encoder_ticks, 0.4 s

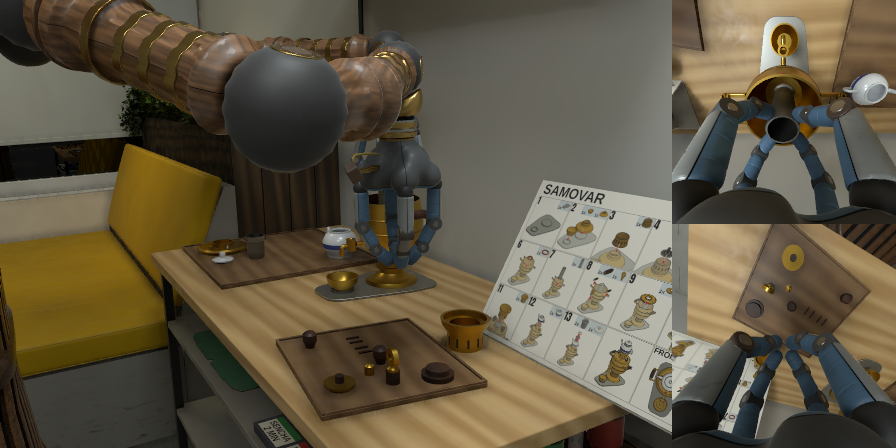R joints 73 72 -93 123 73 -97 -19, 551 -351 187, 0 0 -100, 38 93 0, 14, tips 0 -17 179, 17 0 179, 0 17 179, -17 0 179. L joints 20 85 -90 79 85 -89 14, 764 17 235, -1 0 -100, -70 71 1, 41, tips 0 30 176, 32 2 177, -1 -31 177, -29 0 176. Torso joints 393. Base. Camera 38 -1150 451, 44 87 -22, 89 -46 -4
2877,2873,992,3445,2882,947,1836,14,0,-17,179,17,0,179,0,17,179,-17,0,179,2272,3014,1026,2949,3014,1032,2210,41,0,30,176,32,2,177,-1,-31,177,-29,0,176,393,0,0,2048

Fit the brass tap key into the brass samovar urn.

2877,2872,991,3445,2882,948,1836,178,0,-102,182,136,0,165,0,103,181,-139,0,163,2272,3016,1028,2949,3017,1029,2210,26,0,5,161,-9,-1,150,2,9,150,8,-1,152,393,0,0,2048
